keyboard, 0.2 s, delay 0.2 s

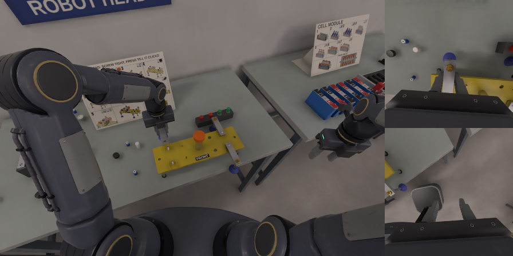R 429 526 268, 0 100 0, 99 0 -13, 50. L -128 603 424, 0 100 -1, 95 0 32, 25. Base. Head 1 54. Camera 1594, 0 81 59, 100 0 0

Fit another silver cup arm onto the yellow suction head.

L> f2 x25
